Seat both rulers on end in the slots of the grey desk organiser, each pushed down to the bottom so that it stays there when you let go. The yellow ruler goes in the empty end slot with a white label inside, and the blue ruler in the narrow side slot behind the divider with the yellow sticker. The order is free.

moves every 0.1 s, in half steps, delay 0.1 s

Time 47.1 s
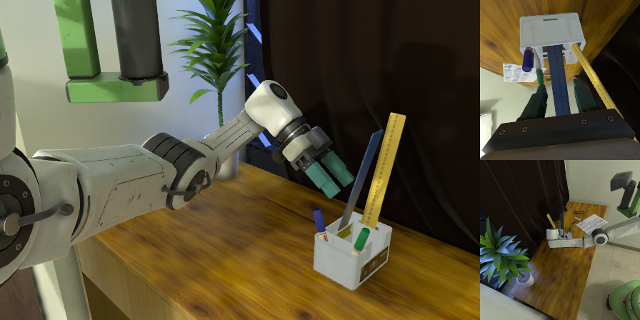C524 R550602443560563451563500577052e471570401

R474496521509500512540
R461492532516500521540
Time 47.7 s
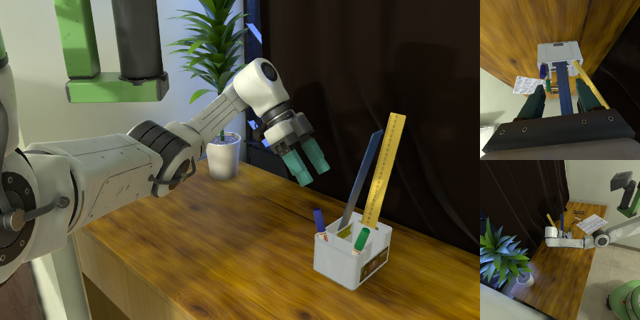C524 R533598452548578461563500578069e462567405

R429476514
R449482509
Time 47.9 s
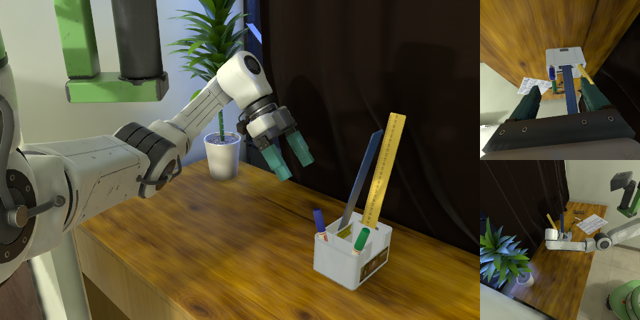C524 R525595453548579461563500578087e457567406

R465486507
R482492502
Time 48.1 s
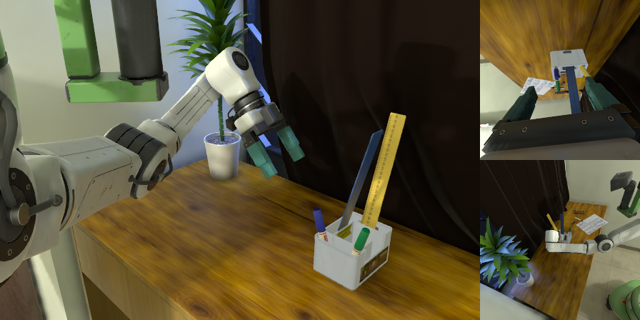C524 R521594454548579461563500578094e455567406

hold
hold
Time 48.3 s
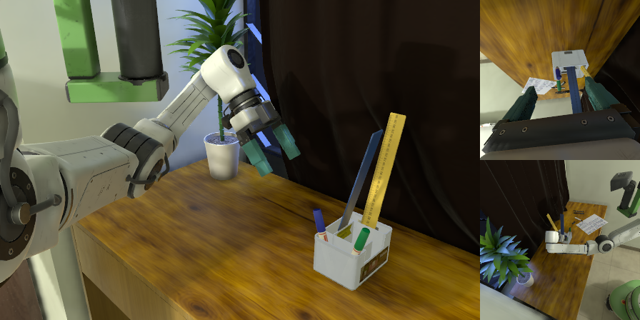C524 R520593454548579461563500577094e455567406

hold
hold
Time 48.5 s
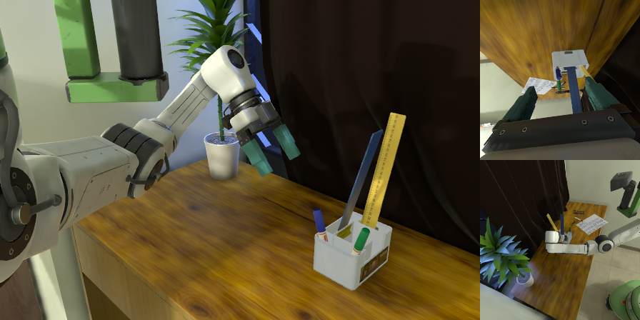C524 R520593454548579461563500577094e455567406

hold
R500500500
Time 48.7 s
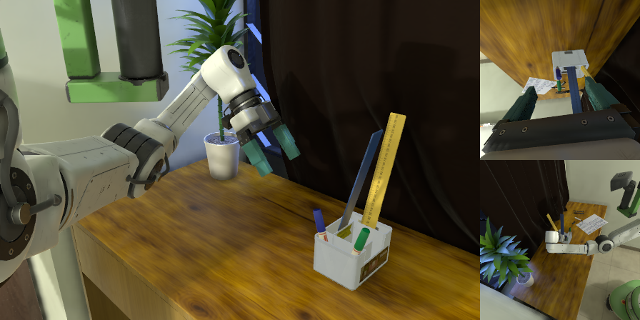C524 R520593454548579461563500577094e455567406

hold
hold
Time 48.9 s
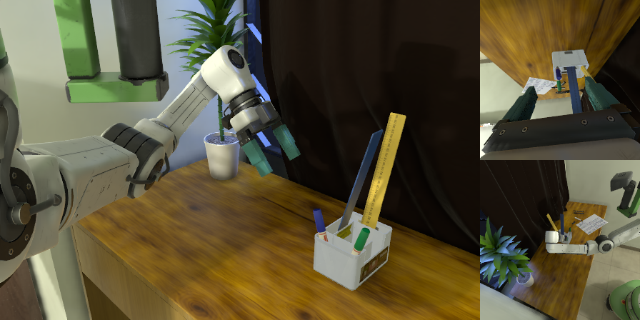C524 R520593454548579461563500577094e455567406

hold
hold
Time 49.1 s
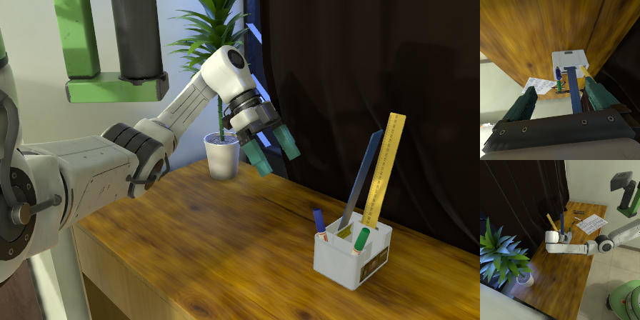C524 R520593454548579461563500577094e455567406

done
